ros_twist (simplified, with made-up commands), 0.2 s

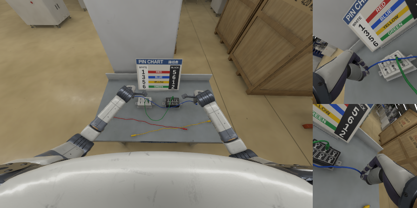R 535 -276 122, 2 -11 -99, 98 -22 4, 0, tips 14 38 124, 17 51 125, 6 44 68, -10 41 60, -22 40 55. L 582 172 121, 10 9 -99, -99 -4 -10, 0, tips 13 -37 125, 17 -53 126, 7 -43 69, -10 -41 61, -21 -40 55. Base. Head 0 58. Camera 119 0 750, 53 0 -85, 0 -100 0

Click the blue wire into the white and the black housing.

right_twist: {linear: {x: 0.079, y: 0.110, z: 0.019}, angular: {x: 0.68, y: -0.12, z: 0.03}}
right_gripper: {position: 0.000}
right_thumb: {thumb_x: 0.000, thumb_y: 0.000, thumb_z: 0.000}
right_index: {index_x: 0.000, index_y: 0.000, index_z: 0.000}
right_middle: {middle_x: 0.000, middle_y: 0.000, middle_z: 0.000}
right_ring: {ring_x: 0.000, ring_y: 0.000, ring_z: 0.000}
right_little: {little_x: 0.000, little_y: 0.000, little_z: 0.000}
left_twist: {linear: {x: 0.055, y: -0.104, z: 0.020}, angular: {x: -0.69, y: 0.00, z: 0.06}}
left_gripper: {position: 0.000}
left_thumb: {thumb_x: 0.000, thumb_y: 0.000, thumb_z: 0.000}
left_index: {index_x: 0.000, index_y: 0.000, index_z: 0.000}
left_middle: {middle_x: 0.000, middle_y: 0.000, middle_z: 0.000}
left_ring: {ring_x: 0.000, ring_y: 0.000, ring_z: 0.000}
left_little: {little_x: 0.000, little_y: 0.000, little_z: 0.000}
cmd_vel: {linear: {x: 0.000, y: 0.000}, angular: {z: 0.00}}
head: {pan: 0.00, tilt: 0.00}
